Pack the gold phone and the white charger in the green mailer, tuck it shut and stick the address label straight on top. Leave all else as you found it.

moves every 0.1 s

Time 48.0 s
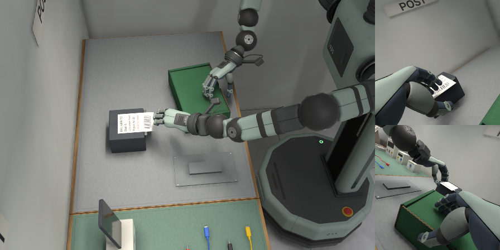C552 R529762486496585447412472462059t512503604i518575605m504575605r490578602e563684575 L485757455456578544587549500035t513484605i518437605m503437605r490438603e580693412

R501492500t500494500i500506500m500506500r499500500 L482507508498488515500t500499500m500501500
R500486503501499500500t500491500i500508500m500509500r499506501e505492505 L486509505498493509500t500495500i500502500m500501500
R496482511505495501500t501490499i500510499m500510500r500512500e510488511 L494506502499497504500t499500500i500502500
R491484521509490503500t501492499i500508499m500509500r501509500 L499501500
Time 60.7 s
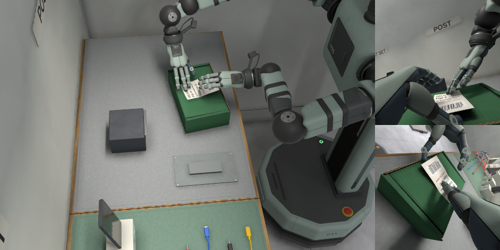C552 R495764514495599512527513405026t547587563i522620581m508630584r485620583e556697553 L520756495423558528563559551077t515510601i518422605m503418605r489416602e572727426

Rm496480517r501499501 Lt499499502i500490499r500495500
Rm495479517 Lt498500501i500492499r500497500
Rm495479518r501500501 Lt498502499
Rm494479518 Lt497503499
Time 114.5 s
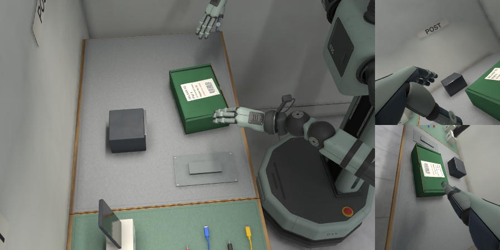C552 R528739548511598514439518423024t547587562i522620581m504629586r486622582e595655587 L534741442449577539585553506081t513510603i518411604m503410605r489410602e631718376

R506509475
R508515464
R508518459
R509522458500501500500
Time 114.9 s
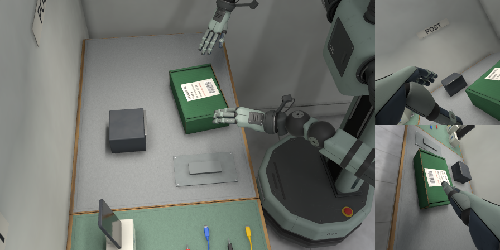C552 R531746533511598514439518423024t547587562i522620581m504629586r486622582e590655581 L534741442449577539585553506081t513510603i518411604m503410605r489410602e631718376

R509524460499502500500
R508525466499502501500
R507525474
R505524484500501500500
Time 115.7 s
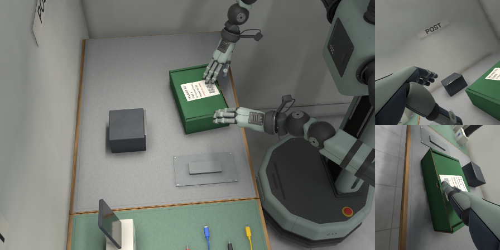C552 R535763518511599513437517425026t547587562i522620581m504631583r486622582e577660568 L534740442449577539584553506081t513510603i518411604m503410605r489410602e631718376

R505515506
R504513505m500498503r500501499
Ri500499501m500496505
Ri500498503m500495507r500499501
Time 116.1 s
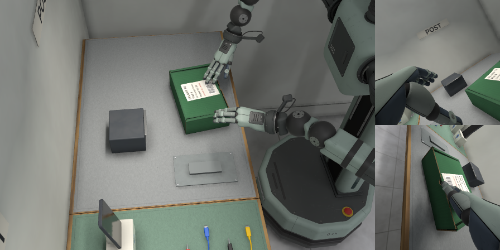C552 R536766519508599510436513424028t547587562i522622579m504635577r485625578e576662570 L534740442449577539584553506081t513510603i518411604m503410605r489410602e631718376

Ri500497504m500493509r499498502
Rm500492510r499498503
Ri500498502m500492510r499497504
Ri500498503m500491511
R502506503m500491511r500497503
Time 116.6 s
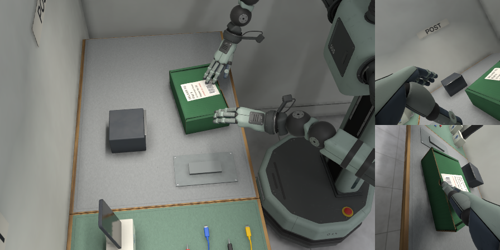C552 R535765519507599510436512424028t547587562i522621580m504634579r485624580e576662570 L534740442449577539584553506081t513510603i518411604m503410605r489410602e631718376

R501498502m500490512
R500489501m500490512r500497502
R498485500i500499501m500490512r500497502
R495485499i500500499m500490511r500500499
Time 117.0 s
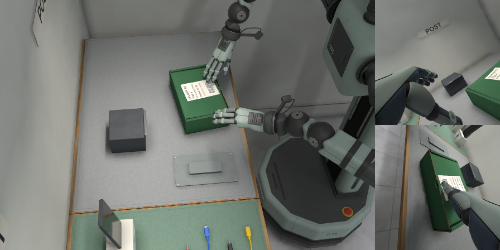C552 R534761518511599513437517424022t547587562i522619583m504625590r485620583e578660569 L534741442449577539585553506081t513510603i518411604m503410605r489410602e631718376

R485491494i500501499m500493507r500501500
R476499490m500502498r500500501
R480506492m500505495r500501500
R491511497m500505494
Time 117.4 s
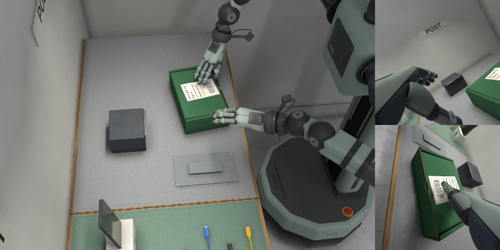C552 R527761515512598514437518425023t547587562i522621582m504625590r485621582e575662565 L534741442449577539585553506081t513510603i518411604m503410605r489410602e631718376

R501515504i500501499m500504496e491511503
R506519508m499502497
R505517506i500501498m499501499
R502512503
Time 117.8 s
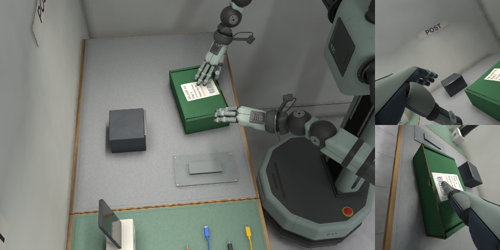C552 R528765516508599510436513424027t547587562i522621581m504633580r485623580e573665567 L535740443449577539584553506081t513510603i518411604m503410605r489410602e631718376

Ri500499501m499496505
Rm499495506
Ri500499501m498495506r500498502
Ri500500499m498494506
Ri500499500m498494506
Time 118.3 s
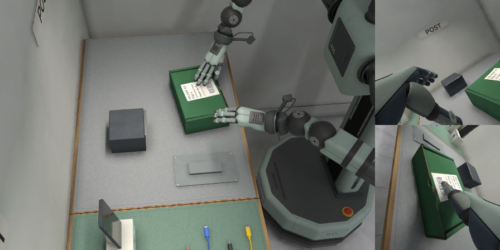C552 R527765516507599509436512424026t547587562i522620582m504632581r485622581e573665568 L534740442449577539584553506081t513510603i518411604m503410605r489410602e631718376

R502507503i500500498m498493506
R501499502m498493506
R499490500i500501498
R497485499i500500499m498494505
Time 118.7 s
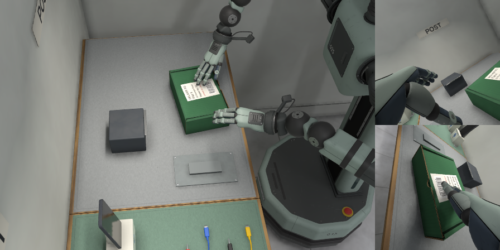C552 R527763516509599511437515424025t547587562i522620580m504629584r485622582e574664567 L534741442449577539585553506081t513510603i518411604m503410605r489410602e631718376

R494485498i500499501m498495504
R483491494i500499501m500499502
R474499490i500499502m501501501
R478507492m502502500
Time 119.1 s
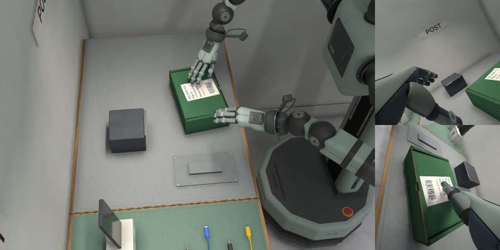C552 R520759513511598513437518424023t547587562i522620581m503626588r485621582e573664563 L534740442449577539584553506081t513510603i518411604m503410605r489410602e631718376

R489511497i500500501
R500515504i500501499m501502499
R506518507i500501499
R505516506m499499501
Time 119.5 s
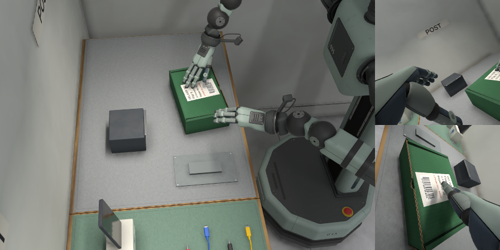C552 R518764513509599512437515424027t547587562i522620581m504633581r485622581e570668562 L535740442449577539584553506081t513510603i518411604m503410605r489410602e631718376

Rm499496505
R502509503
Ri500499502m498494508
Rm498493509
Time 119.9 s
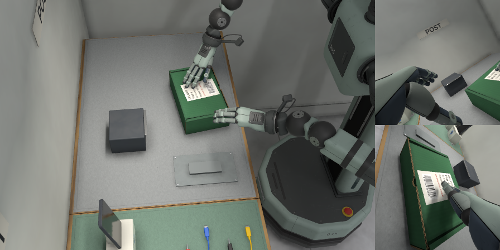C552 R518765513508599510436513424028t547587562i523622580m505634579r485623580e570668564 L534740442449577539584553506081t513510603i518411604m503410605r489410602e631718376

R502508502m498492510r500497503
Ri500497503m498492510r500497504
Ri500496504m498491511r500497504
Ri500497502m498492510r500497504
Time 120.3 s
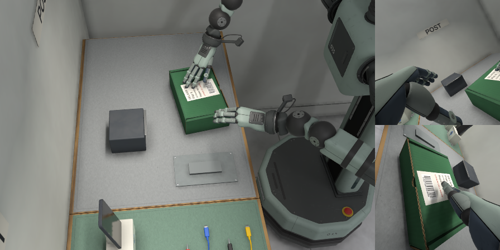C552 R518764513507599510436512424027t547587562i522620582m504633581r485622581e570668564 L534740442449577539584553506081t513510603i518411604m503410605r489410602e631718376

Ri500499501m498491510
Rm498490511
Rm497489512
hold
Rm497489512
Rm497488512
Rm497488513
hold
Rm498486514r500498502
hold
Rr500498501
Ri501500500m498486514
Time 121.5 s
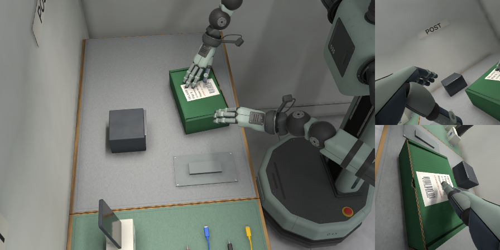C552 R518764513507599509437512424025t547587562i522620582m504631583r485621583e570668564 L534740442449577539584553506081t513510603i518411604m503410605r489410602e631718376

Rr501499500
Ri500501499m497486514r501498502
Rm497485515r501498502
Rr501499501
Rm498484516r501499501
Rm498483517
Rm498482517
Rm498483516
hold
Rr500500501
Rm498483516
Rm498482516
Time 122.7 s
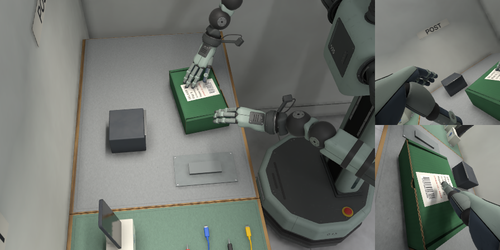C552 R518764512506599509437511423026t547587562i523621581m503630584r485620583e570668564 L534740442449577539584553506081t513510603i518411604m503410605r489410602e631718376

Rr499501499
Rr499502498
R503507505m498481516
R502498504m498480517
R502491501
R503488498m499482514
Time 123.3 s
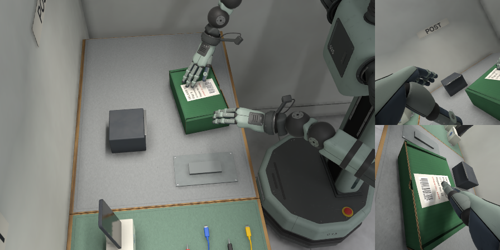C552 R517761512509599511437514424022t547587562i523621581m503623591r485622581e571667563 L534741442449577539585553506081t513510603i518411604m503410605r489410602e631718376

R507490489m500486510
R511496473m501495504
R511502465m501501500
R508509475m501505497
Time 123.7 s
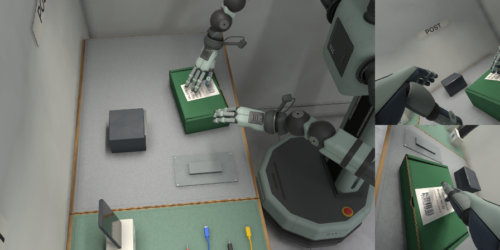C552 R520759503511599513437517424017t547587562i523621581m502613599r485622581e572665555 L534740442449577539584553506081t513510603i518411604m503410605r489410602e631718376

R506514491m502505496
R507520503m503505496
R507523506m503503498
Rm504500501
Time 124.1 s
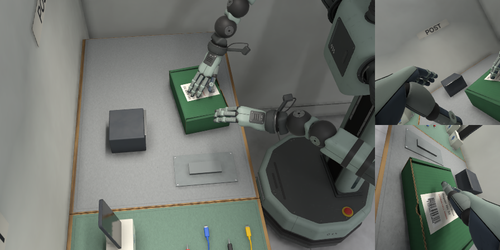C552 R522763501508599510436513425024t547587562i523621581m500626588r485622581e570667555 L535740443449577539584553506081t513510603i518411604m503410605r489410602e631718376

R502515502m505497503
hold
Rm505493508
Rm505494508
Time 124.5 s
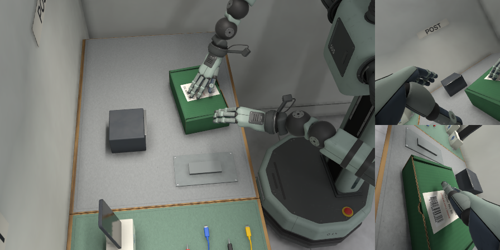C552 R522764501507599510436512424026t547587562i523621581m502631582r485623581e570667555 L534740442449577539584553506081t513510603i518411604m503410605r489410602e631718376

Rm505493508
Rm505491511r501500500
R502504501m505490511
R501496500m505488513r500499501
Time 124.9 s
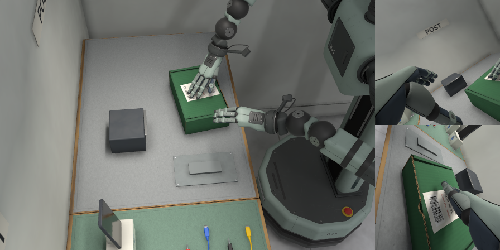C552 R522764501507599510435512425027t547587562i523621581m503632582r485623580e570667555 L534740442449577539584553506081t513510603i518411604m503410605r489410602e631718376

R501488499r500498502
R505486500m504489510r500499501
R511488504m503492507
R521495508m501494505
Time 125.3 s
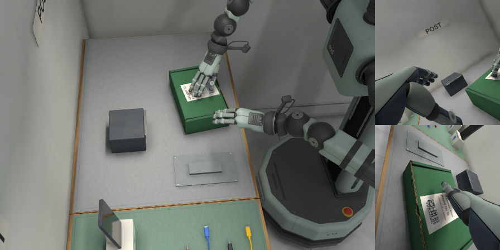C552 R524759501511599513437517425021t547587562i523621581m508620594r485621582e573664555 L534741442449577539585553506081t513510603i518411604m503410605r489410602e631718376

R524502509m497506495e504495509
R517509506m496508493
R509513505m497508493
R506518506m498504495
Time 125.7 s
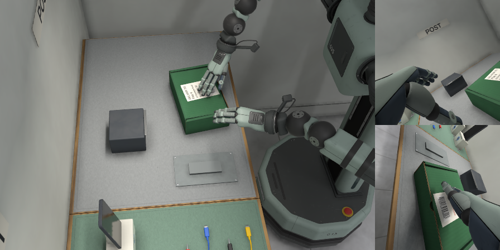C552 R531762503511599513437517424024t547587562i523621581m505628587r485621582e573663557 L534740442449577539584553506081t513510603i518411604m503410605r489410602e631718376

R506518507
R504514505m499497503
hold
hold
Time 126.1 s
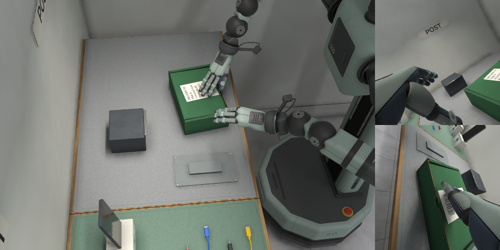C552 R532765504508599510436513424027t547587562i522621580m504633580r485623580e572664559 L534740442449577539584553506081t513510603i518411604m503410605r489410602e631718376

Ri500499501m499494506r500498502
Rm499494506r500498503
Rm499493507
Rm499493507r500497503
